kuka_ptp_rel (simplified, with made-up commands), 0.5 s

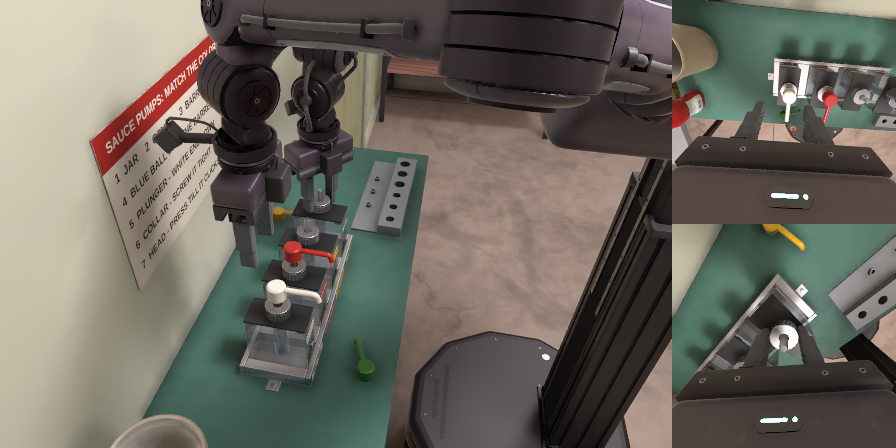R joints 94 -1 -111 77 -70 8 29, 472 56 868, 1 0 -100, -65 -76 -1, 36. L joints 126 54 -130 101 -76 18 -48, 484 320 992, 0 0 -100, 0 -100 0, 51. Torso joints 731. Base. Camera 276 792 1434, 17 -76 -63, -98 -22 0

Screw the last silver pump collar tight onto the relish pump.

R: PTP_REL {A1 0.29, A2 0.39, A3 0.92, A4 0.18, A5 -0.80, A6 0.06, A7 55.87}
R: GRIP(30.5)
L: PTP_REL {A1 0.58, A2 -0.02, A3 0.47, A4 -0.19, A5 -0.97, A6 0.55, A7 -0.30}
SET_torso({t1 -7.1})
